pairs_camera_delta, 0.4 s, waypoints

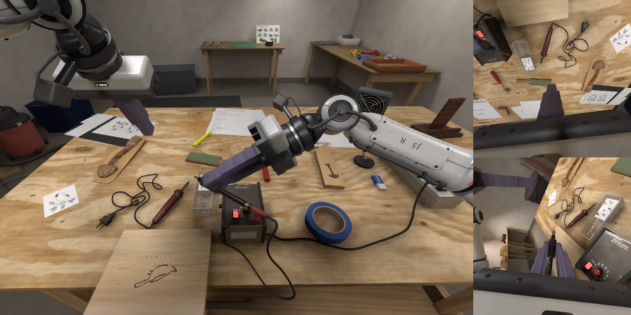R -48 49 388, -85 47 22, 44 44 78, 18. L -201 -65 428, -1 43 90, -100 1 -2, 0. Base. Head 0 39. Camera 469, 0 -78 -63

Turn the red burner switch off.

R: position x=+49 y=-29 z=+6 rotation rx=+27.0 ry=-7.9 rz=+3.0 grip=-18 | L: position x=+95 y=+78 z=-6 rotation rx=+0.0 ry=+0.3 rz=+0.0 grip=+1 | base forward=+0 left=+0 turn_left=+0.0 | head pan=+0.0 tilt=-0.1
